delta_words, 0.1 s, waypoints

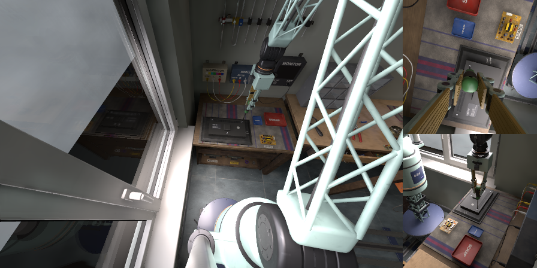R 316 634 639, 0 100 0, 2 0 -100, 30. Camera 882, 0 84 54, 100 0 0

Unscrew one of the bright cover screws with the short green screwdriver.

R near 2 cw 39 close 30
